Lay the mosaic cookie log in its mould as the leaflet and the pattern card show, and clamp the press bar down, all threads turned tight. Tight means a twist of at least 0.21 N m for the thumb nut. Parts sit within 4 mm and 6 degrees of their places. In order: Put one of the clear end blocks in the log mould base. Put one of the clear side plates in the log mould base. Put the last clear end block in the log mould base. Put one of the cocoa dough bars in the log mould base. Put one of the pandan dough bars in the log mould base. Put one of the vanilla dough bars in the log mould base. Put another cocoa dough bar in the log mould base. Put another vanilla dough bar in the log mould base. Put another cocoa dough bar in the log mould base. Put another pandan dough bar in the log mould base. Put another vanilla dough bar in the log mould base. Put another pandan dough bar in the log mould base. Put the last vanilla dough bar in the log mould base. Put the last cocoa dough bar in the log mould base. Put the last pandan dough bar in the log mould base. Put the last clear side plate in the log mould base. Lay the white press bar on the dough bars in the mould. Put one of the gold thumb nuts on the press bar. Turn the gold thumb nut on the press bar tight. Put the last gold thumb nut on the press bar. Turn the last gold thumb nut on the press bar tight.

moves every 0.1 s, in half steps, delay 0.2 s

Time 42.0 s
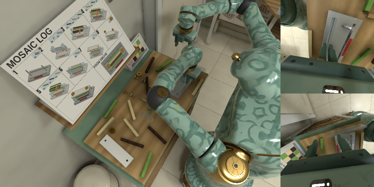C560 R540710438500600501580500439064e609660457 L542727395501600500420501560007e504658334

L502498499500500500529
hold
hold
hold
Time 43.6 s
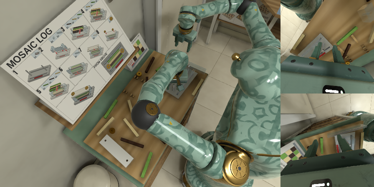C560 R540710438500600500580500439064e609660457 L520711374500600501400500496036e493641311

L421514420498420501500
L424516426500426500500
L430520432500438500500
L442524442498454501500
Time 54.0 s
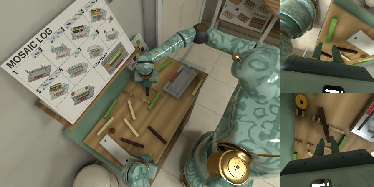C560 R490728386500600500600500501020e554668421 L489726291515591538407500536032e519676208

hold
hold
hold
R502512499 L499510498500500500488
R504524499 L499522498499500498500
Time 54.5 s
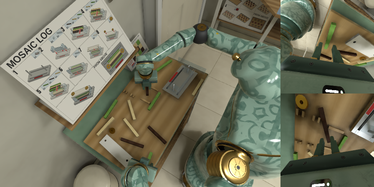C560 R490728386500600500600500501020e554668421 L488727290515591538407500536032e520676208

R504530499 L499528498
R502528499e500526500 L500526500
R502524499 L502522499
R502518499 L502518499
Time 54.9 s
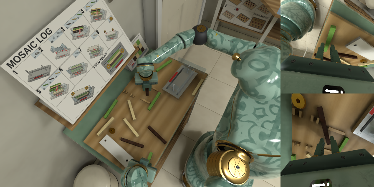C560 R490733386500600500600500501020e554672421 L488732290516591537407501536020e519676208

R502510499 L500510500
hold
hold
hold
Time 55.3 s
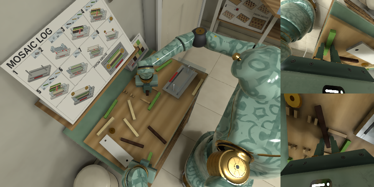C560 R490736386500600500600500501020e554674421 L488735290516591537407501536020e519676209

R500498500500500500497
R500498500500500500496
hold
R502500499500500500497
hold
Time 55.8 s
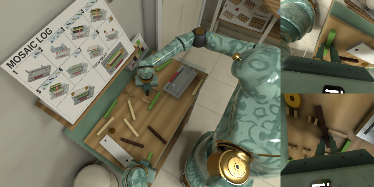C560 R490736386500600500600500501016e554674421 L488735290516591537407501536020e519676209

R502500499500500500497
hold
hold
hold
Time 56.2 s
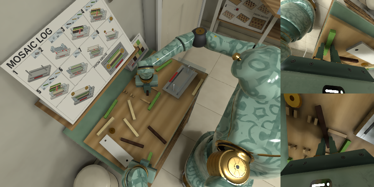C560 R490736386500600500600500501012e554674421 L488735290516591537407501536020e519676209

hold
R500488500
R503474501500502500500
R516450503500508500500
R536432504500518500500
R565426510500532500500
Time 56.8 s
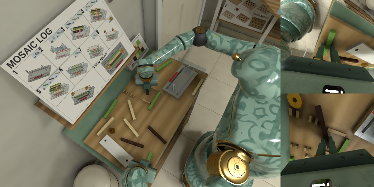C560 R491733386500600500600500500012e554672421 L488735290516591537407501536020e519676209

R590430514500544500500
R604438515499550498500
R608444516499552498500
R608460516501550497500
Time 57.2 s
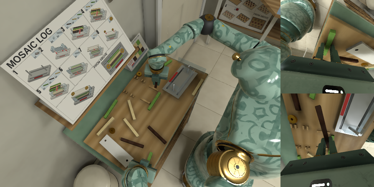C560 R505718388499600500597501475012e562664431 L488735290516591537407501536020e519676209

R604478515501544497500
R581510511500530496500
R554536508499518496500
R527544503499510498500e514538514
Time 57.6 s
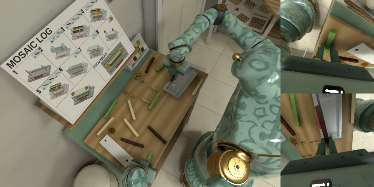C560 R529712391500600501582501443012e577662445 L488735290515591538407501536020e519676209

R511536500
R504520499
R502504499
hold
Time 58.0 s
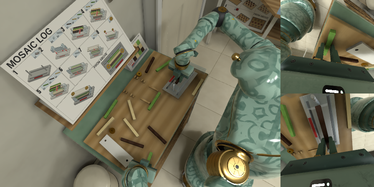C560 R532719392500600500579500439012e579668447 L488735290515591537407501536020e519676209

hold
R499502503
R499508503499502498500
R501528502
R503550501500500500500
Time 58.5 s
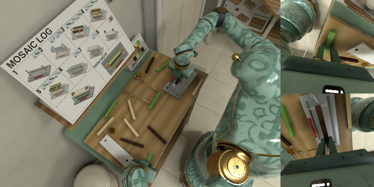C560 R532720392500600500579500439012e579668447 L488735290515591537407501536020e519676209

R503554501
R502544499
R502524499
hold
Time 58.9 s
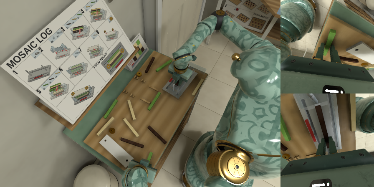C560 R532729393501600500579499439012e579674447 L488735290516591537407501536020e519676209

hold
hold
L502500499500500500497
hold
L502498499500500500497
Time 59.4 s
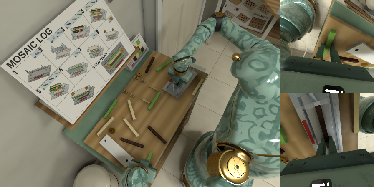C560 R532732393501600500579499439012e580675447 L488735290515591537407501536020e519676209

L500498500
L500500500500500500497
hold
hold
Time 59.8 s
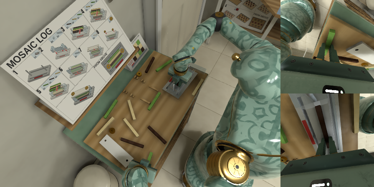C560 R532732393501600500579499439012e580675447 L488735290516591537407501536015e519676209

hold
R500500500500500500504
hold
R500494500 L500494500
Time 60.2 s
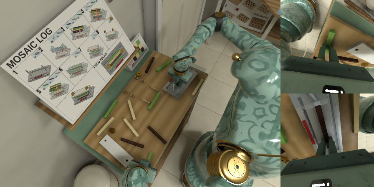C560 R532732393501600500579499439012e580675447 L488735290516591537407501536012e519676209

R501482497 L500482500
R502464506 L506466515
R503444520 L515452541501502502500
R507436548 L528450571498504501500
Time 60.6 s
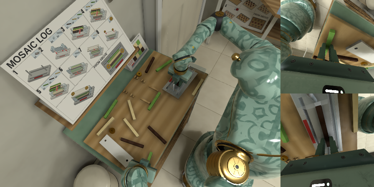C560 R532729392501600500579499439016e580674447 L488733290516591537407501536012e519676209

R513438581 L538456597498506501500
R517442603 L544464614500508500500
R519448610 L546468617502508499500e407452588
R519456608502500499500 L546470617502510499500e411444601
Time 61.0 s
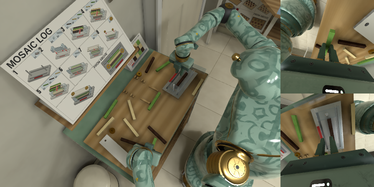C560 R534716405501600500579500439016e587666451 L494723307516592536408501539012e509672215

R520462606 L543470616502510499500
R516476596 L544472618502510499500
R515490580 L544474620502510499500
R511506558 L544476620503510501500
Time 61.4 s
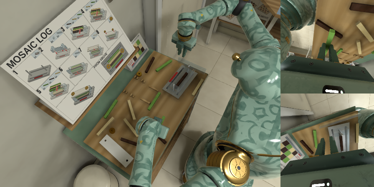C560 R538707430501600500579499439016e605659456 L505716335519592534411501546012e487659244

R507516531 L542476621503510501500
R503518514 L542478621502510499500e489466638
L542482621502510499500
L542484621503508501500
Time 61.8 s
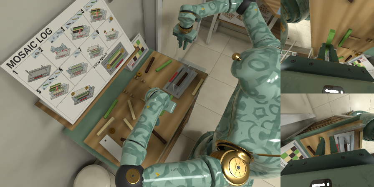C560 R539709438501600500579499439016e609661457 L515712361522592533415501553012e481651274

L543488623504508500500
L542494621504508500500
L539504618503506501500
R502500499 L534516603503504501500
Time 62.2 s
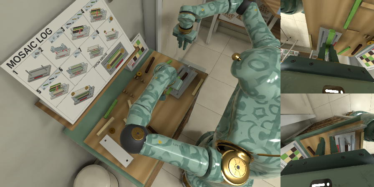C560 R540710438501600500579500439016e609661457 L524710383524592532418501558012e483649295

L527526579
L516534549e519526546
L506536521502500499500e508520521
L498528505
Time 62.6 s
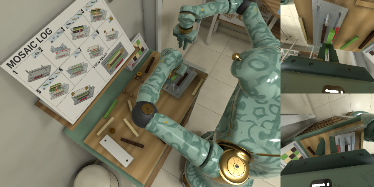C560 R540710438501600500579500439016e609661457 L532714402524592531420501560012e491653317

hold
L500502500503500501500
L500498500
hold
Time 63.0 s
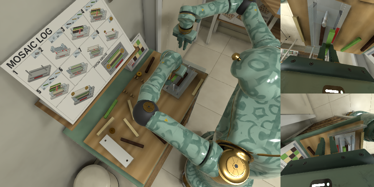C560 R540710438501600500579500439016e609661457 L532719404525592532420501560012e492657319

hold
L499498498497500499500
L497504499497502499500
L497526499
L499548498
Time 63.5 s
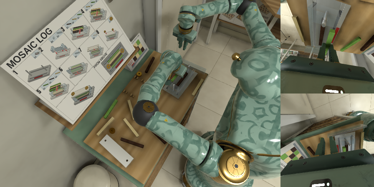C560 R540710438501600500579500439016e609661457 L532719404525592532420501560012e492657319

L502552499
L504540499
L510520492
L516506486
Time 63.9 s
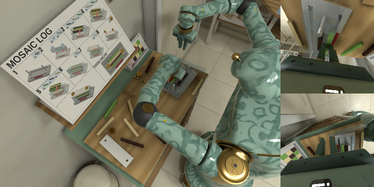C560 R540710438501600500579500439016e609661457 L531727404526592531421502561012e491662320

L516500486
L513502489
L509502495
hold
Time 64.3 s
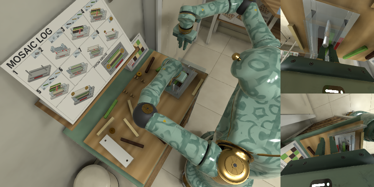C560 R540710438501600500579500439016e609661457 L534730402525592531421501561012e491663320

hold
hold
R499498498500498500505 L500498500500500500503
hold
hold
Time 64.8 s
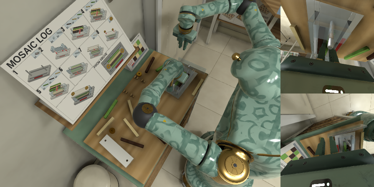C560 R540710438501600500579500439016e609661457 L535730401525592531421501561012e491663320

R502500499
R499496498 L501498497
R486484497 L501488497
R466478494500496500500 L502472499
R434494488500490500500 L504450499498498501500e506462498
